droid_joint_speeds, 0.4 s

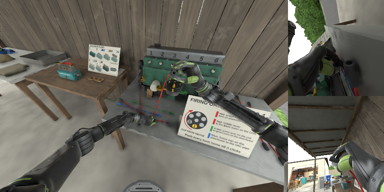R joints 56 57 -58 100 27 47 98, 462 -126 487, -13 99 6, 50 2 86, 14, tips 15 32 124, 24 61 125, 6 61 125, -11 43 56, -22 41 51. L joints 48 13 -73 49 -48 40 13, 562 -64 25, 67 -56 -49, 65 76 1, 16, tips 15 -31 125, 24 -61 126, 6 -64 126, -10 -41 61, -21 -40 55. Torso joints 398. Base. Head 0 41. Camera 107 -2 675, 75 0 -66, 0 -100 0

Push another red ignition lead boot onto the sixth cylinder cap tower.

[-0.01, 0.00, 0.00, -0.01, -0.02, 0.02, -0.02, 1.00, 0.001, 0.016, -0.010, 0.000, -0.009, -0.005, 0.001, -0.008, -0.004, 0.000, 0.000, 0.000, 0.000, 0.000, 0.000, 0.01, 0.05, 0.00, 0.09, 0.01, -0.02, 0.06, 1.00, 0.001, -0.041, -0.015, -0.003, 0.021, -0.009, -0.002, 0.020, -0.008, -0.002, -0.003, -0.005, 0.000, 0.000, 0.000, 0.000, 0.000, 0.000, 0.000, 0.00, 0.00]
